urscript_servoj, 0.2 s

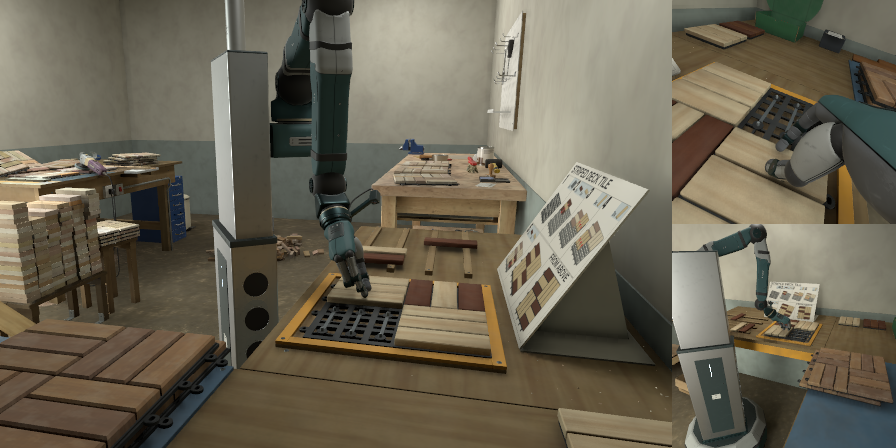R joints 97 61 125 -51 39, 35 -463 43, 35 -26 -90, -61 -79 0, 6, tips 16 32 124, 16 61 125, 7 43 74. Torso joints 806. Base. Camera -356 -1254 366, 38 90 -22, 92 -39 0
servoj([1.6961, 1.0684, 2.1881, -0.8828, 0.6843])
rq_move(239)
set_thumb([0.016, 0.032, 0.124])
set_index([0.016, 0.061, 0.125])
set_middle([0.007, 0.043, 0.074])
set_torso([0.806])
set_base([0.000, 0.000, 0.0000])

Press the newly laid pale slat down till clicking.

servoj([1.6956, 1.0827, 2.1772, -0.8856, 0.6848])
rq_move(230)
set_thumb([0.015, 0.030, 0.124])
set_index([0.015, 0.065, 0.125])
set_middle([0.006, 0.044, 0.074])
set_base([0.000, 0.000, 0.0003])
